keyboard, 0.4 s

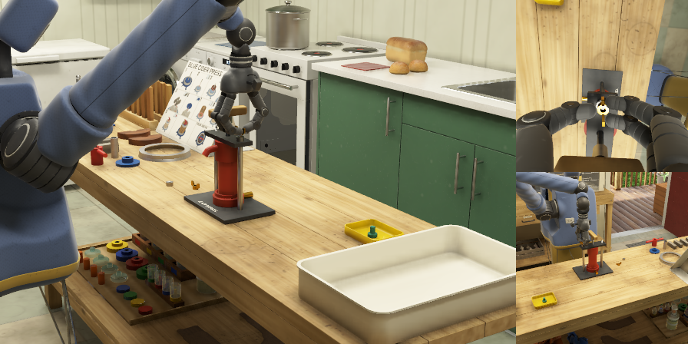R -45 513 2096, -1 100 -1, -85 -1 -53, 13, tips 0 -20 159, 15 14 160, -15 17 160. Camera 742, 0 28 96, 100 0 0

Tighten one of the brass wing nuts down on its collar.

> a6 r18 s5 z51 thumb 0 -22 16 index 0 24 16 middle 0 23 16
